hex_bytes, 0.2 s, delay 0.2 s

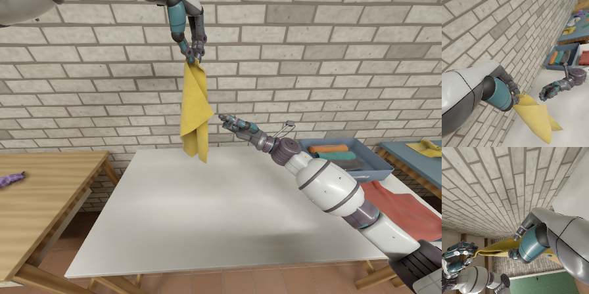R 20 263 501, -75 -62 -23, -52 35 78, 14, tips 21 34 154, 23 82 155, 9 54 93. L -79 71 494, 8 99 12, -58 14 -81, 0, tips 21 -54 150, 30 -70 154, 6 -68 152. Base. Head 0 38. Camera 1503, 0 62 79, 100 0 0

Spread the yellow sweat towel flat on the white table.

800800800800800800E26800800800800800800800800800800800800800800800FFF800800800800800800800800800800800800800800
